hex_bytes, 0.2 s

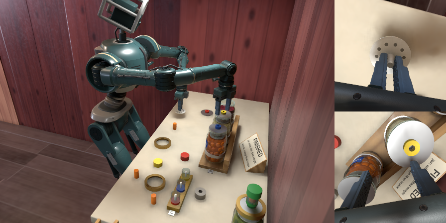R 275 563 1090, 1 100 1, 77 -1 64, 64. L 93 728 1433, -1 100 -1, 34 1 94, 11. Base. Camera 791, 1 47 88, 100 -2 0

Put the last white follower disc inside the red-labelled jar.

6EF60D7EE8008008006B365379E672800800800EA8800800800
